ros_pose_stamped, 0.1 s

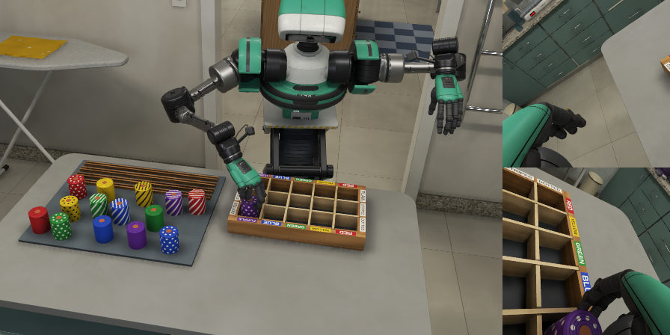R 592 -193 92, 1 2 -100, 70 72 2, 45, tips 15 15 124, 24 75 125, 6 76 125, -10 42 56, -22 42 51. L 443 363 293, 0 0 -100, -100 0 0, 96, tips 15 12 123, 21 -106 124, 4 -106 125, -13 -107 122, -28 -104 102. Base. Camera 1873 -212 1057, -83 1 -55, 0 100 2
right_pose: {position: {x: 0.5916, y: -0.1935, z: 0.0918}, orientation: {x: -0.376, y: -0.927, z: -0.010, w: 0.000}}
right_gripper: {position: 0.0454}
right_thumb: {thumb_x: 0.0153, thumb_y: 0.0153, thumb_z: 0.1242}
right_index: {index_x: 0.0236, index_y: 0.0752, index_z: 0.1254}
right_middle: {middle_x: 0.0060, middle_y: 0.0761, middle_z: 0.1253}
right_ring: {ring_x: -0.0104, ring_y: 0.0422, ring_z: 0.0558}
right_little: {little_x: -0.0220, little_y: 0.0415, little_z: 0.0506}
left_pose: {position: {x: 0.4428, y: 0.3626, z: 0.2925}, orientation: {x: 0.707, y: -0.707, z: 0.000, w: 0.001}}
left_gripper: {position: 0.0960}
left_thumb: {thumb_x: 0.0151, thumb_y: 0.0120, thumb_z: 0.1231}
left_index: {index_x: 0.0211, index_y: -0.1057, index_z: 0.1242}
left_middle: {middle_x: 0.0040, middle_y: -0.1062, middle_z: 0.1253}
left_ring: {ring_x: -0.0125, ring_y: -0.1069, ring_z: 0.1216}
left_little: {little_x: -0.0281, little_y: -0.1044, little_z: 0.1022}
base: {forward: 0.0000, left: 0.0000, turn_left: 0.000}

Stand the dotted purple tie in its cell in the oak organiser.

right_pose: {position: {x: 0.5919, y: -0.1934, z: 0.0764}, orientation: {x: -0.375, y: -0.927, z: -0.010, w: 0.000}}
right_gripper: {position: 0.0309}
right_thumb: {thumb_x: 0.0163, thumb_y: 0.0289, thumb_z: 0.1223}
right_index: {index_x: 0.0228, index_y: 0.0678, index_z: 0.1244}
right_middle: {middle_x: 0.0060, middle_y: 0.0697, middle_z: 0.1231}
right_ring: {ring_x: -0.0102, ring_y: 0.0420, ring_z: 0.0559}
right_little: {little_x: -0.0214, little_y: 0.0411, little_z: 0.0507}
left_pose: {position: {x: 0.4429, y: 0.3627, z: 0.2926}, orientation: {x: 0.707, y: -0.707, z: 0.000, w: 0.000}}
